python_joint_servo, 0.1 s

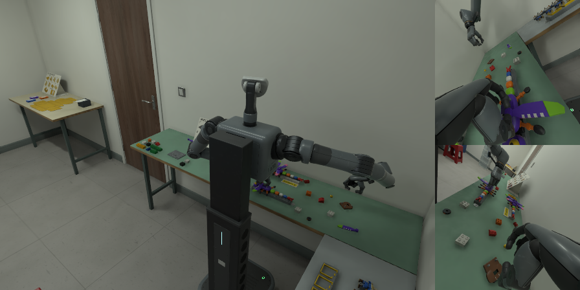R joints 37 81 -72 62 -33 65 68, 494 -458 927, -1 0 -100, 26 97 0, 14, tips 17 25 107, 26 67 109, 6 44 75, -13 41 67. L joints 2 45 -54 126 35 -52 -13, 338 40 844, -1 -1 -100, -31 95 -1, 4, tips 17 -31 107, 25 -58 109, 6 -45 63, -13 -42 57. Torso joints 761. Base. Camera -986 -601 1889, 70 54 -46, 61 -79 0
right.servo_j([0.644, 1.416, -1.248, 1.076, -0.575, 1.127, 1.179])
right.gripper.move(0.014)
right.move_thumb(0.017, 0.025, 0.107)
right.move_index(0.026, 0.067, 0.109)
right.move_middle(0.006, 0.044, 0.075)
right.move_ring(-0.013, 0.041, 0.067)
left.servo_j([0.036, 0.789, -0.938, 2.199, 0.614, -0.900, -0.227])
left.gripper.move(0.004)
left.move_thumb(0.017, -0.031, 0.107)
left.move_index(0.025, -0.058, 0.109)
left.move_middle(0.006, -0.045, 0.063)
left.move_ring(-0.013, -0.042, 0.057)
torso.move(0.761)
base.move(0.000, 0.000, 0.000)

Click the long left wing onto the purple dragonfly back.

right.servo_j([0.644, 1.415, -1.249, 1.075, -0.576, 1.128, 1.179])
right.move_index(0.026, 0.068, 0.109)
left.servo_j([0.037, 0.788, -0.939, 2.196, 0.614, -0.900, -0.227])
left.gripper.move(0.000)
left.move_thumb(0.018, -0.036, 0.105)
left.move_index(0.025, -0.052, 0.106)
